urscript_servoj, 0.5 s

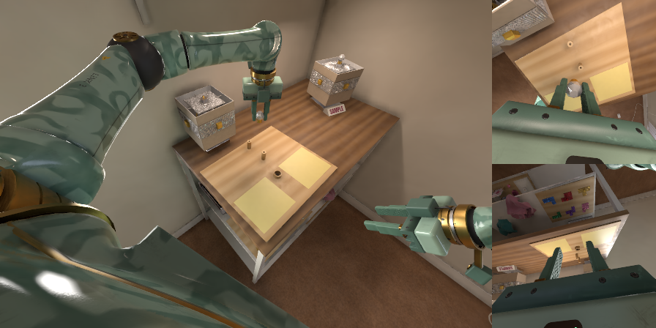R joints 31 39 -25 123 102 -107 13, 424 -145 167, 18 55 -81, -94 33 1, 46. L joints 99 34 -96 70 128 -106 104, 580 248 213, -1 0 -100, 57 -82 -1, 26. Torso joints 360. Base. Camera 124 38 572, 55 32 -77, 50 -87 0
servoj([0.5466, 0.6731, -0.4340, 2.1432, 1.7848, -1.8643, 0.2215]) # right
rq_move(149) # right
servoj([1.7305, 0.5947, -1.6689, 1.2276, 2.2276, -1.8571, 1.8211]) # left
rq_move(194) # left
set_torso([0.360])
set_base([0.000, 0.000, 0.0000])

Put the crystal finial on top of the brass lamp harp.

servoj([1.8487, 0.6230, -1.7337, 0.9829, 2.3582, -1.9722, 2.1146]) # left
rq_move(255) # left
set_base([0.000, 0.000, -0.0002])
